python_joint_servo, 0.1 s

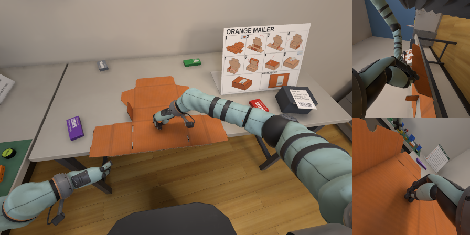R joints 54 30 -60 73 109 -53 -39, 494 -3 10, 3 18 -98, 10 98 18, 0, tips 11 50 100, 18 35 99, 4 36 100. L joints 14 80 -57 134 -49 -10 66, 323 178 71, 62 -24 -75, -6 93 -35, 0, tips 12 -43 101, 21 -38 104, 3 -43 106. Torso joints 287. Base. Head -8 49. Camera 108 -10 587, 59 -10 -80, -15 -99 1
right.servo_j([0.946, 0.518, -1.040, 1.268, 1.897, -0.925, -0.687])
right.gripper.move(0.000)
right.move_thumb(0.011, 0.050, 0.100)
right.move_index(0.018, 0.035, 0.099)
right.move_middle(0.004, 0.036, 0.100)
left.servo_j([0.243, 1.392, -0.990, 2.336, -0.851, -0.171, 1.147])
left.gripper.move(0.000)
left.move_thumb(0.012, -0.043, 0.101)
left.move_index(0.021, -0.038, 0.104)
left.move_middle(0.003, -0.043, 0.106)
torso.move(0.287)
base.move(0.000, 0.000, 0.000)
head.move(-0.148, 0.847)

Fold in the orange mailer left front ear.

right.servo_j([0.935, 0.507, -1.041, 1.247, 1.899, -0.924, -0.707])
right.move_thumb(0.014, 0.058, 0.095)
right.move_index(0.017, 0.029, 0.098)
right.move_middle(0.004, 0.036, 0.101)
left.servo_j([0.225, 1.385, -0.970, 2.328, -0.868, -0.163, 1.153])
left.move_thumb(0.008, -0.038, 0.102)
left.move_index(0.022, -0.040, 0.105)
left.move_middle(0.004, -0.040, 0.105)
